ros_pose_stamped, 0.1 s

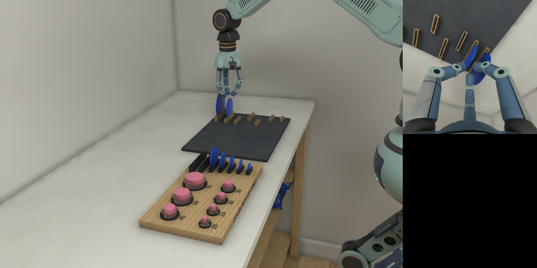R 556 -187 111, 0 0 -100, 100 0 0, 17, tips 0 -17 147, 14 8 147, -14 8 147. Base. Camera 122 1093 504, 36 -85 -38, -93 -38 -4
pose: {position: {x: 0.5556, y: -0.1865, z: 0.1109}, orientation: {x: -0.708, y: -0.706, z: 0.002, w: 0.001}}
gripper: {position: 0.0174}
thumb: {thumb_x: 0.0000, thumb_y: -0.0170, thumb_z: 0.1467}
index: {index_x: 0.0142, index_y: 0.0084, index_z: 0.1467}
middle: {middle_x: -0.0143, middle_y: 0.0083, middle_z: 0.1466}
base: {forward: 0.0000, left: 0.0000, turn_left: 0.000}

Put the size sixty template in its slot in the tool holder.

pose: {position: {x: 0.5556, y: -0.1865, z: 0.1059}, orientation: {x: -0.708, y: -0.707, z: 0.002, w: 0.001}}
gripper: {position: 0.0172}
thumb: {thumb_x: 0.0000, thumb_y: -0.0162, thumb_z: 0.1467}
index: {index_x: 0.0144, index_y: 0.0083, index_z: 0.1466}
middle: {middle_x: -0.0145, middle_y: 0.0083, middle_z: 0.1466}
